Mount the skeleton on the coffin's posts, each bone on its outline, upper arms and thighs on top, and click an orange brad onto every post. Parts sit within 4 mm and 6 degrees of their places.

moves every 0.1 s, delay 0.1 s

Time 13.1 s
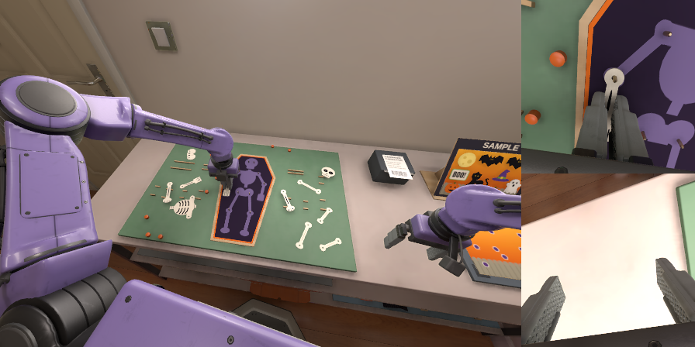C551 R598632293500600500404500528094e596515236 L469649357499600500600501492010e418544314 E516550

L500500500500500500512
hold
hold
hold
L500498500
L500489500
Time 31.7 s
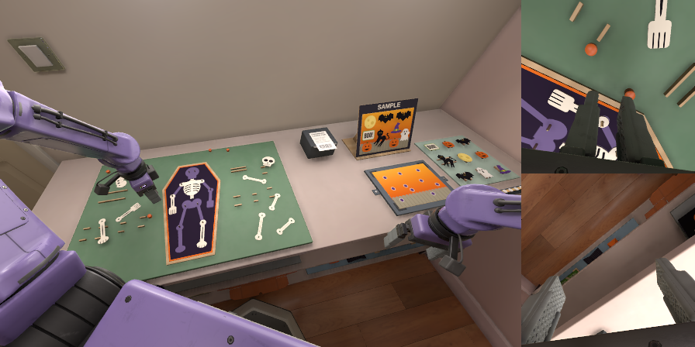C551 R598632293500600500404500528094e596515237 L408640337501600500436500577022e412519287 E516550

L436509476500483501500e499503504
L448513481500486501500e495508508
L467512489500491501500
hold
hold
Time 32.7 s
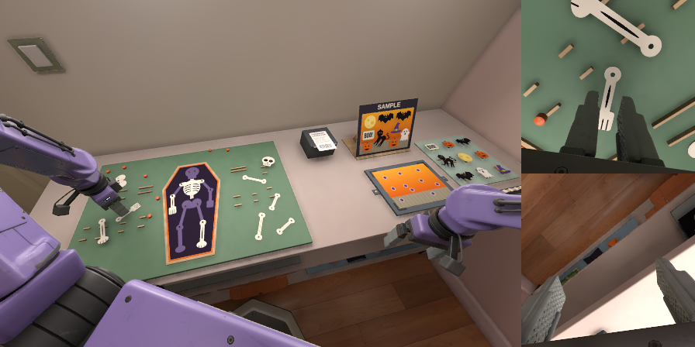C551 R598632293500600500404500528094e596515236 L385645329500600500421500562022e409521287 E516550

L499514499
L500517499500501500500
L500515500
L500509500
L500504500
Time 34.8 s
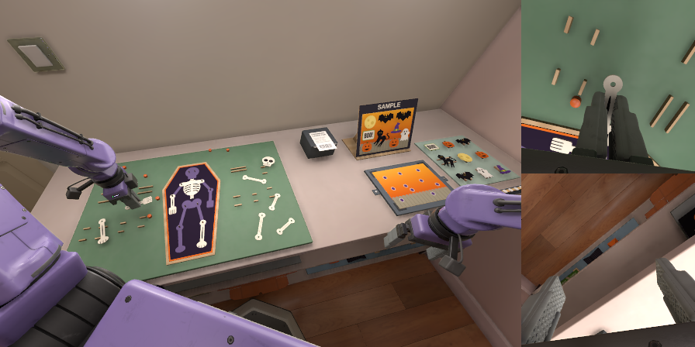C551 R598632293500600500404500528094e596515236 L400640333499600500463500593010e414517286 E516550

L555500514500551499500
L555500514500551499500
L555500515500551499500
L555500514500551499500
L555500515500551499500
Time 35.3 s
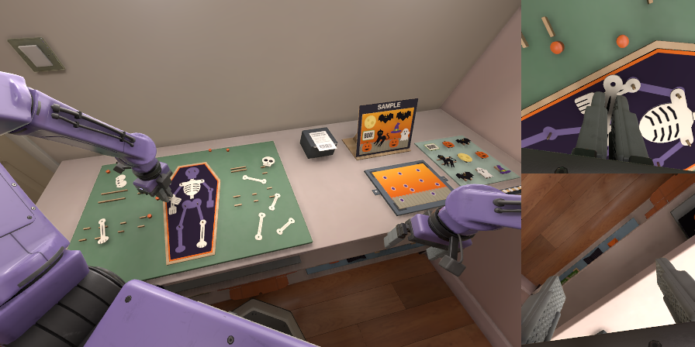C551 R598632293500600500404500528094e596515236 L423640339499600500539500592010e416518289 E516550

L555501514500551499500
L555502515500551499500
L551505513500548499500
L543509512500542499500
L532512508500533499500
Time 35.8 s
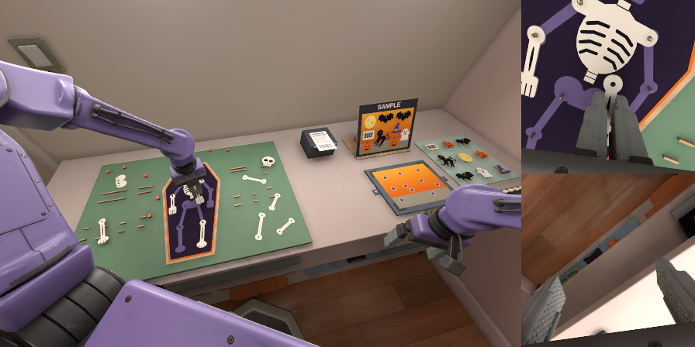C551 R598632293500600500404500528094e596515236 L447641345499600499592501540010e417523297 E516550

L521511506501522499500
L511507503501513499500
hold
L501501500
hold
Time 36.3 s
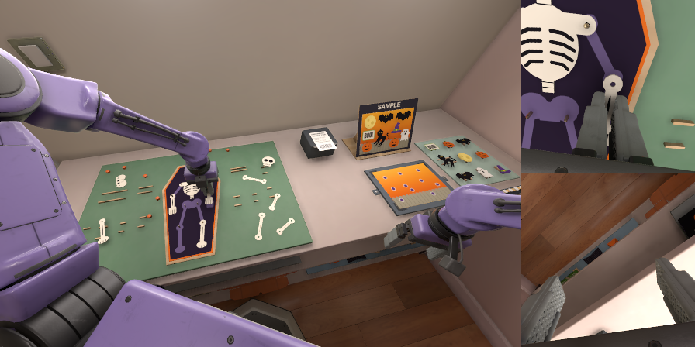C551 R598632293500600500404500528094e596515236 L454644347500600500599500514010e419528303 E516550

hold
L500503500
L500505499499499501500
L500506500
L500507500
L500509500
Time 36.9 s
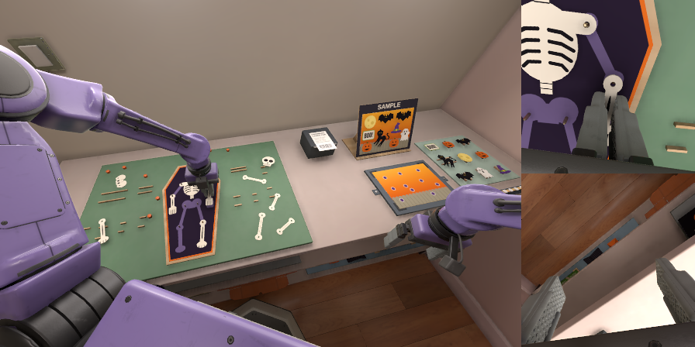C551 R598632293500600500404500528094e596515236 L454647347500600499599501514010e420529304 E516550

L500510499
L500508500
hold
hold
hold
L500501500500500500528
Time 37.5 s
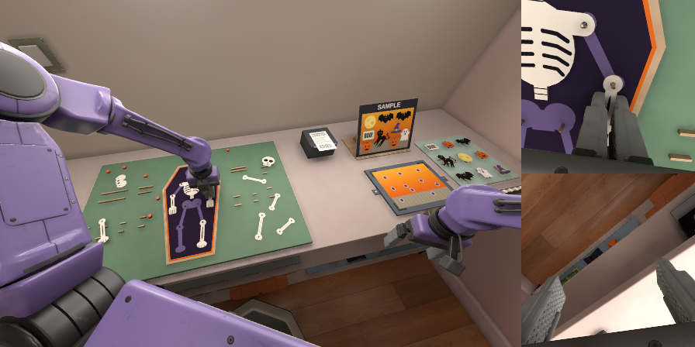C551 R598632293500600500404500528094e596515237 L454649347499600499599501515010e421530306 E516550

hold
hold
hold
L500495500
L500484500
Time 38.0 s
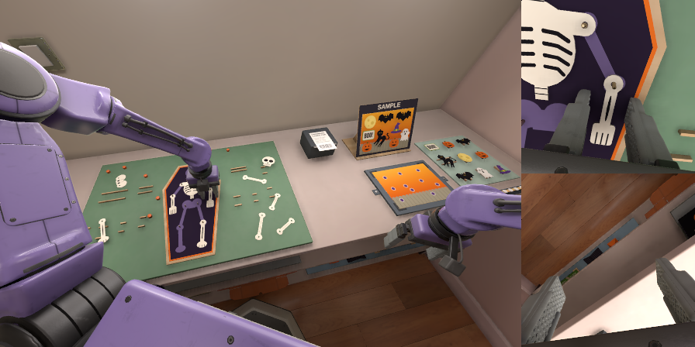C551 R598632293500600500404500528094e596515237 L454649347500600500599501515037e421530306 E516550

L492476502500494500500
L477474505500484500500
L456481509500471500500
L437490513499460500500
L425496516499452500500
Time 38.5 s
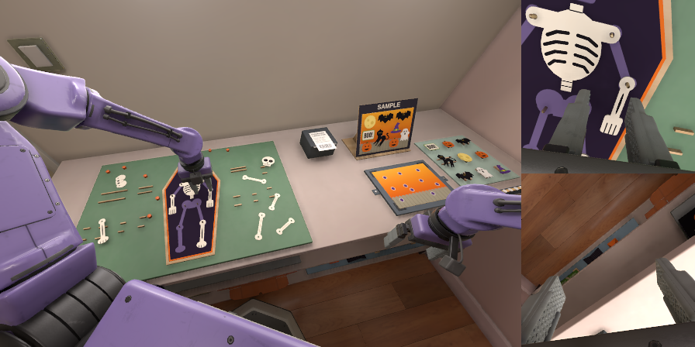C551 R598632293500600500404500528094e596515237 L447641349500600500595500530038e416526300 E516550

L419499517500449500500
L418500518500448501500
L418500517500448501500
L418500518500449501500
L417500518500449501500
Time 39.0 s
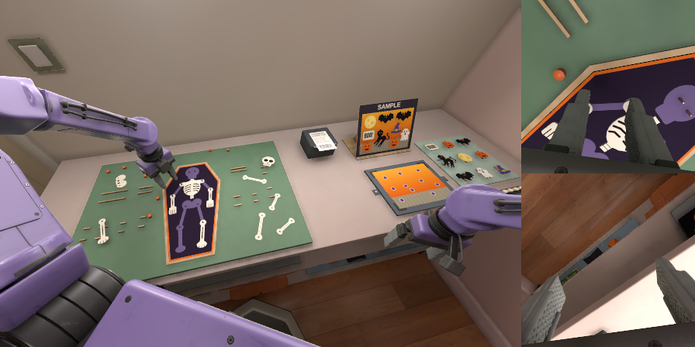C551 R598632293500600500404500528094e596515237 L414640356501600499549500587038e408528296 E516550

L417501518500449501500
L417502518500448501500
L423506516500452501500
L435513514500457501500
L453515509500469502500
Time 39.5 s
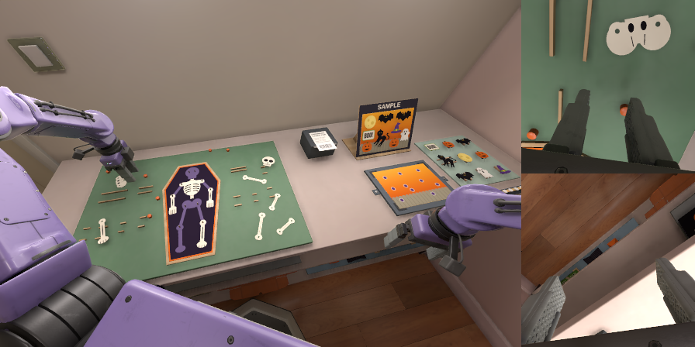C551 R598632293500600500404500528094e596515236 L379641364502600499475501597038e401537300 E516550

L474510505501482502500
hold
L499500501
hold
hold
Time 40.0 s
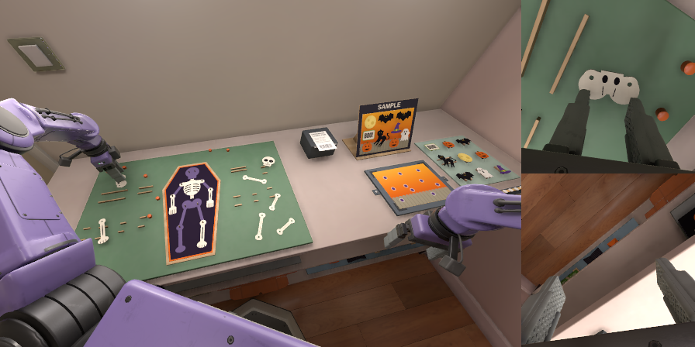C551 R598632293500600500404500528094e596515236 L366645366500600500449500586038e399544303 E516550

L501502501500501500540
L502503501
L502504501
L502505501
L501508500
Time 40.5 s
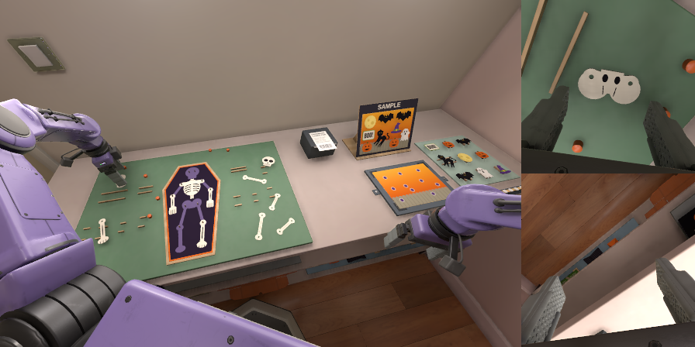C551 R598632293500600500404500528094e596515236 L367645366500600500450500586078e400545303 E516550

L501512500
L500513499
L500512500
L500507500
hold
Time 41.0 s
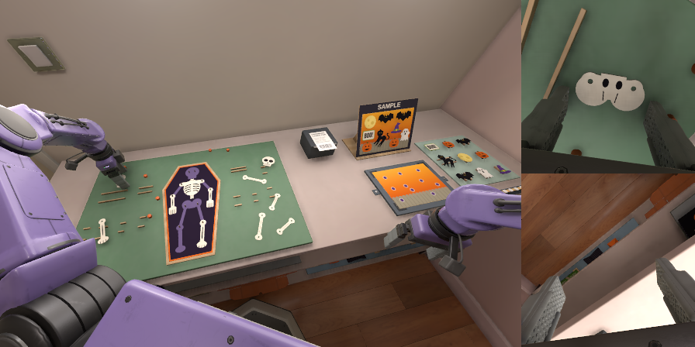C551 R598632293500600500404500528094e596515236 L367650366500600500450500586078e399547305 E516550

hold
hold
L500501500500500500460
L500501500500500500460
L500501500500500500460
L500501500500500500490
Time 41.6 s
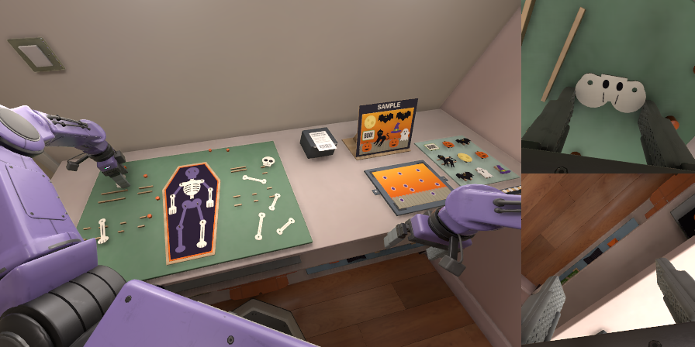C551 R598632293500600500404500528094e596515237 L367651366500600500450500586065e399548305 E516550

L500494500500500500490
L500481500500500500490
L508471498500496500500
L523471492500488500500
L542478486499478500500
L559488480499470500500
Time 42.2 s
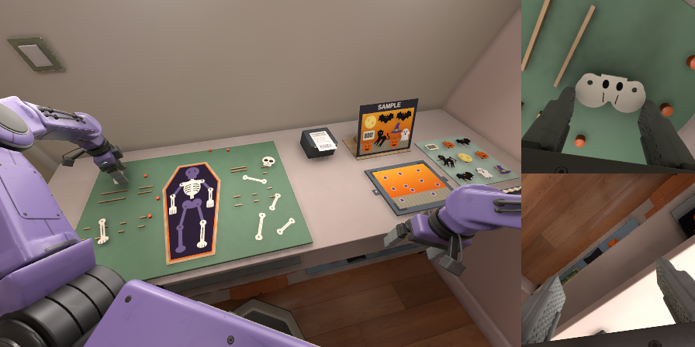C551 R598632293500600500404500528094e597515236 L370643366500600501446500584065e402542303 E516550

L570495476499465500500
L575499473499463500500
L577499472500463499500
L577500472500463499500
L577501473500462499500
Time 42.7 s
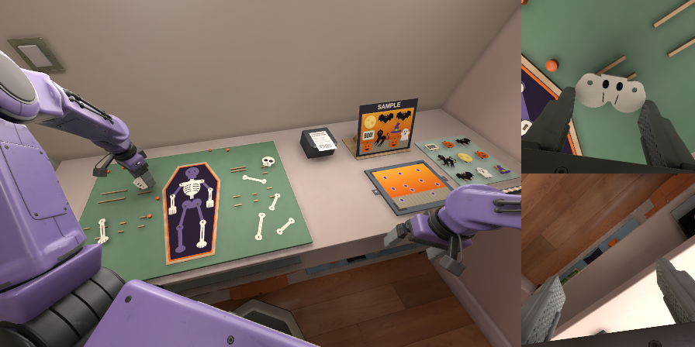C551 R598632293500600500404500528094e596515236 L398640356499600500412499548065e421525301 E516550

L578501473499462499500
L573505475499465499500e560490492
L563509478499469499500e552496495
L547513483500476500500e538501498
L531513489500483499500e522503501
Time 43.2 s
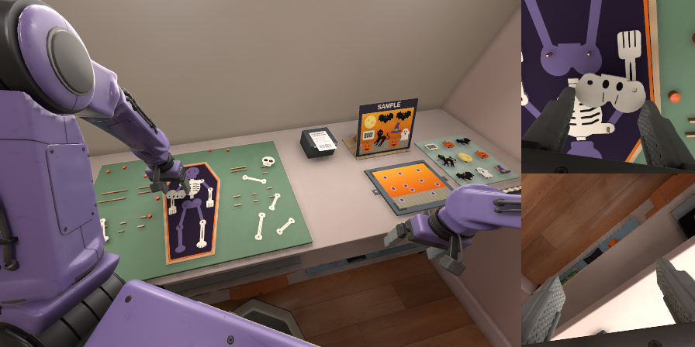C551 R598632293500600500404500528094e596515237 L430641345499600500400499496065e446518298 E516550

L518510494500490499500e511503502
L508506497
hold
hold
hold
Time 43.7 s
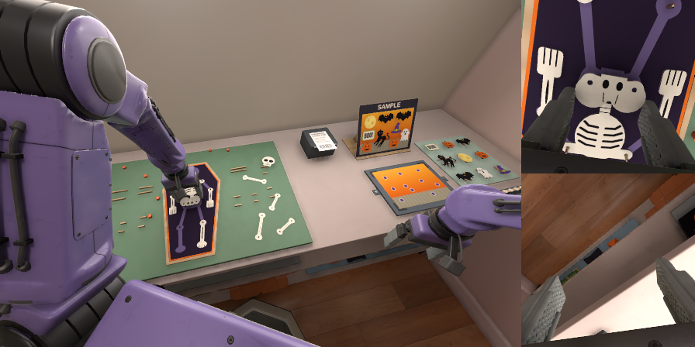C551 R598632293500600500404500528094e596515236 L438645342500600500402500480065e453519298 E516550

L500502500
L500504501
L500505501
L500506500
L500509500
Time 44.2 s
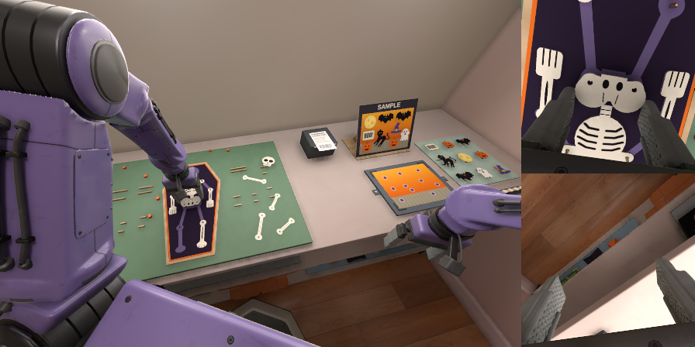C551 R598632293500600500404500528094e596515237 L439646342500600500402500480065e452520299 E516550

L500511499499499501500
hold
L500504500500500500500
hold
hold
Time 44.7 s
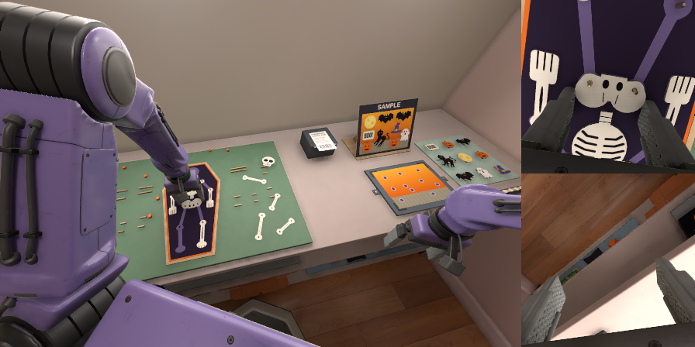C551 R598632293500600500404500528094e596515236 L438649342500600500402500479065e452522302 E516550

hold
L500500500500500500511
hold
hold
hold
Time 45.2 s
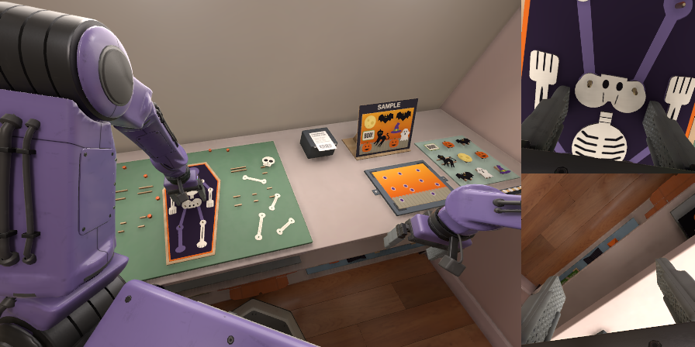C551 R598632293500600500404500528094e596515237 L439649342500600500402500480076e452522302 E516550

L500498500
L500489500
L501479500500502500500
L506476498500512500500
L512480495500525500500
L521487491500539501500
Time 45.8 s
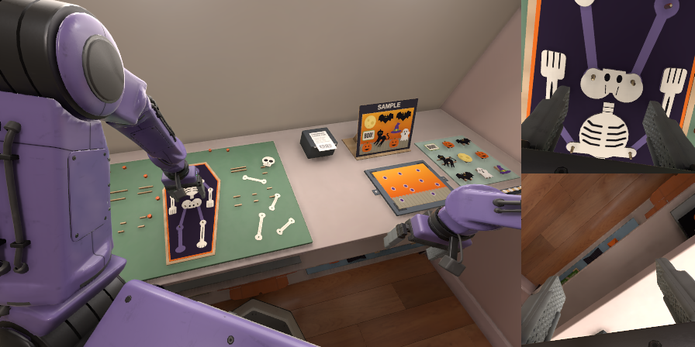C551 R598632293500600500404500528094e596515237 L440643342500600500401500487076e453519298 E516550

L529492489500549500500
L534496487500554500500
L535498487500556500500
L535499486500556500500
L535499487500556500500
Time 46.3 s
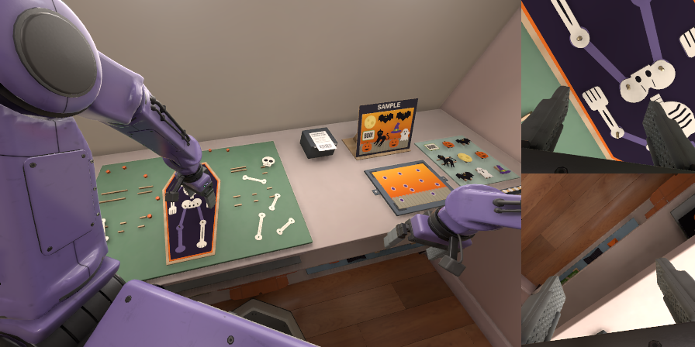C551 R598632293500600500404500528094e596515237 L452640337499600501419499558076e451515292 E516550

L536500486499555500500
L536500486499555500500
L536500486500556500500
L535500487500556499500e499501501
L535500487500556499500e499502503
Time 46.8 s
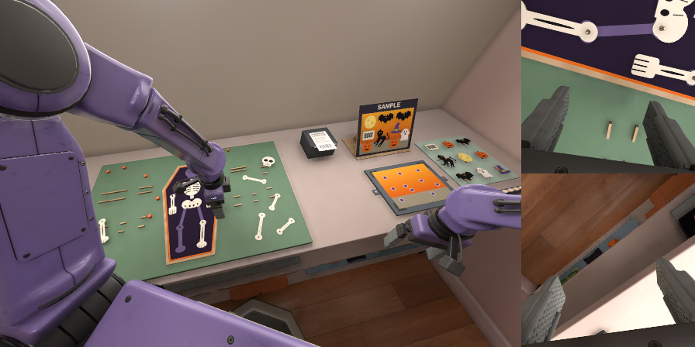C551 R598632293500600500404500528094e596515237 L468640331499600501490499599076e450514291 E516550

L535500486499555499500
L536500486500555500500
L535500486500555500500
L536500486500556500500
L536501487500556499500
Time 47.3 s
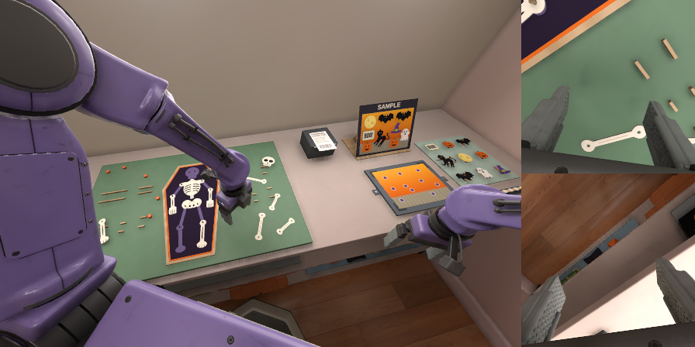C551 R598632293500600500404500528094e596515237 L483640325499600501568500574076e450515293 E516550

L535504487499556499500
L533507487500554499500
L529510489500549500500
L523512491500541500500
L514509494500526500500
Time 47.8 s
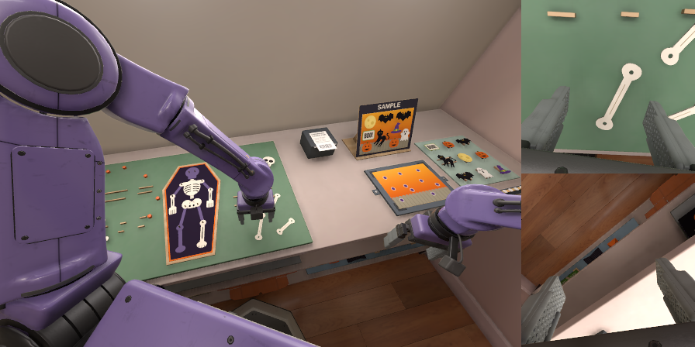C551 R598632293500600500404500528094e596515236 L498643319500600500600500502076e451520299 E516550

L506505498
hold
hold
hold
L500501499500500500460
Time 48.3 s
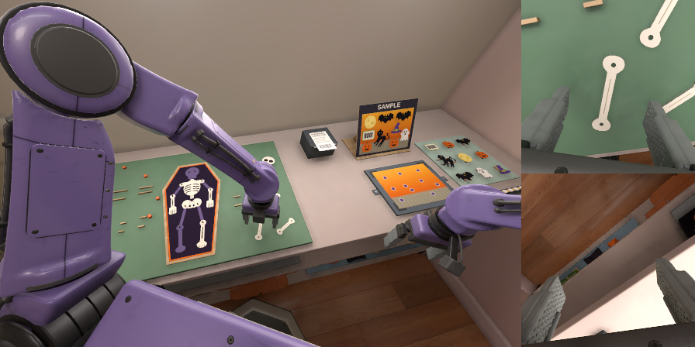C551 R598632293500600500404500528094e596515237 L500645318500600500599500485076e452523303 E516550

L499503499499500500460
L499504499499500500460
L499505499500499499484
L499509499
L499513499500500500500
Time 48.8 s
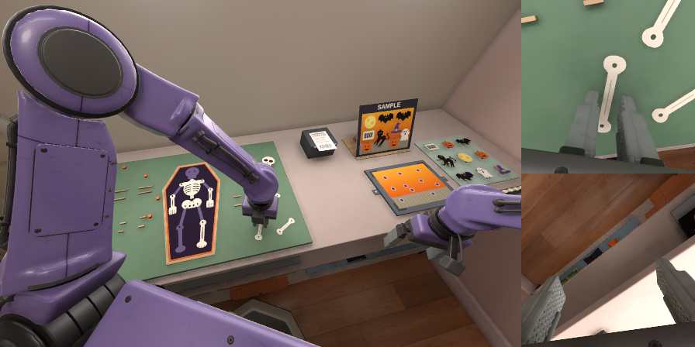C551 R598632293500600500404500528094e596515236 L500646318500600500599500486022e452523303 E516550

L500514500
L500512500
L500507500
hold
hold
